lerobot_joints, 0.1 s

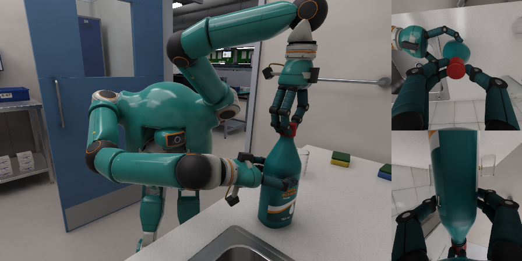R joints 95 4 -48 56 125 -57 -157, 425 326 1049, -40 89 -21, -91 -41 0, 62, tips 0 -40 145, 12 39 146, -12 40 146. L joints 154 -1 107 99 -126 -99 -118, 421 335 1169, 0 -1 -100, -61 79 0, 25, tips 0 22 145, 12 -21 146, -12 -20 146. Torso joints 433. Camera 905 120 1299, -96 0 -29, -1 100 2
{"right_j1.pos": 95.0, "right_j2.pos": 4.1, "right_j3.pos": -48.2, "right_j4.pos": 55.7, "right_j5.pos": 125.3, "right_j6.pos": -56.8, "right_j7.pos": -157.2, "right_grip.pos": 49, "right_thumb_x.pos": 0.0, "right_thumb_y.pos": -39.8, "right_thumb_z.pos": 145.1, "right_index_x.pos": 11.5, "right_index_y.pos": 39.4, "right_index_z.pos": 146.1, "right_middle_x.pos": -11.5, "right_middle_y.pos": 39.8, "right_middle_z.pos": 146.0, "left_j1.pos": 154.1, "left_j2.pos": -0.7, "left_j3.pos": 107.5, "left_j4.pos": 98.8, "left_j5.pos": -125.8, "left_j6.pos": -99.2, "left_j7.pos": -118.5, "left_grip.pos": 20, "left_thumb_x.pos": 0.0, "left_thumb_y.pos": 21.8, "left_thumb_z.pos": 144.7, "left_index_x.pos": 11.5, "left_index_y.pos": -20.8, "left_index_z.pos": 145.7, "left_middle_x.pos": -11.5, "left_middle_y.pos": -20.3, "left_middle_z.pos": 145.8, "t1.pos": 433.4}

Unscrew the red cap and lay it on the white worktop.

{"right_j1.pos": 94.8, "right_j2.pos": 4.4, "right_j3.pos": -48.4, "right_j4.pos": 56.7, "right_j5.pos": 124.9, "right_j6.pos": -55.9, "right_j7.pos": -156.5, "right_grip.pos": 38, "right_thumb_x.pos": 0.0, "right_thumb_y.pos": -3.1, "right_thumb_z.pos": 133.3, "right_index_x.pos": 11.5, "right_index_y.pos": 8.8, "right_index_z.pos": 139.2, "right_middle_x.pos": -11.5, "right_middle_y.pos": 10.2, "right_middle_z.pos": 139.1, "left_j1.pos": 150.3, "left_j2.pos": -1.8, "left_j3.pos": 102.2, "left_j4.pos": 99.1, "left_j5.pos": -123.1, "left_j6.pos": -102.8, "left_j7.pos": -96.7, "left_grip.pos": 8, "left_thumb_x.pos": 0.0, "left_thumb_y.pos": -9.8, "left_thumb_z.pos": 128.9, "left_index_x.pos": 11.5, "left_index_y.pos": 3.5, "left_index_z.pos": 135.6, "left_middle_x.pos": -11.5, "left_middle_y.pos": 4.5, "left_middle_z.pos": 134.9, "t1.pos": 433.3}
